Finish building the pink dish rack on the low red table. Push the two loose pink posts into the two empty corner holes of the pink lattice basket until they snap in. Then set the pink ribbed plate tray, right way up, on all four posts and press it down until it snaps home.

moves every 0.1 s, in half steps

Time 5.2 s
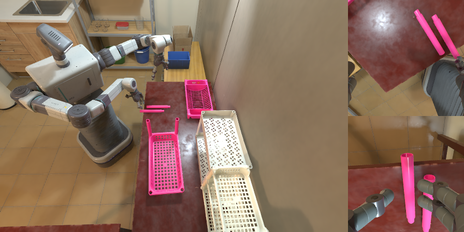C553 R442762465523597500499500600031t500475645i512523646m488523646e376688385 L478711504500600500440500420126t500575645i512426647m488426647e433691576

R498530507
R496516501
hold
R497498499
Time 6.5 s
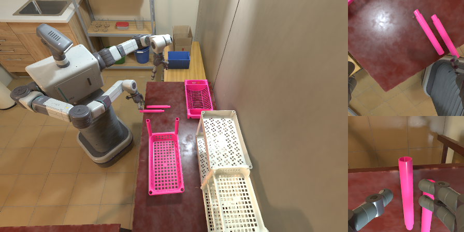C553 R442765466523597500498500600033t500474645i512524646m488524646e376690386 L477710503500600500440500420126t500575645i512426647m488426647e433691575

hold
R496500499
R497504499
R497514499
R497524499
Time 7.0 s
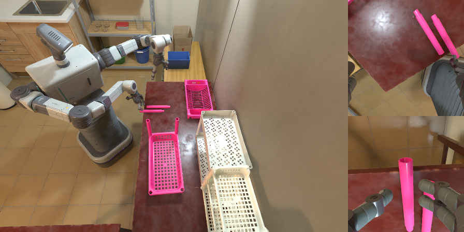C553 R442767466523597500498500600033t500474645i512524646m488524646e376691387 L477710503500600500440500420126t500575645i512426647m488426647e433691575

R497532499
R499536498501500497500e501512508
R499538498
R499532498e498526507
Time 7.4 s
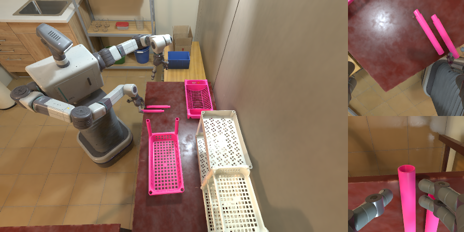C553 R442775465524597501498500600033t500474645i512524646m488524646e376694388 L477710503500600500440500420126t500575645i512426647m488426647e433691576

R497526499e495538504
R497516499e494534502
R497506499e495522504
hold
